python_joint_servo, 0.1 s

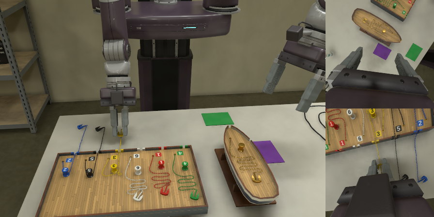R joints -9 4 96 64 17 -11 -10, 421 -146 35, 43 1 -90, 2 -100 0, 18. L joints 19 33 21 90 38 37 61, 501 256 181, 19 -33 -93, -92 -38 -5, 94. Torso joints 820. Camera 1048 -43 493, -85 2 -52, 3 100 0
right.servo_j([-0.151, 0.071, 1.682, 1.124, 0.298, -0.191, -0.174])
right.gripper.move(0.018)
left.servo_j([0.338, 0.583, 0.367, 1.574, 0.658, 0.653, 1.073])
left.gripper.move(0.094)
torso.move(0.820)

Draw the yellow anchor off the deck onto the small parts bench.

right.servo_j([-0.160, 0.063, 1.670, 1.269, 0.146, -0.293, -0.043])
right.gripper.move(0.012)
left.servo_j([0.338, 0.565, 0.415, 1.543, 0.657, 0.653, 1.073])
torso.move(0.823)
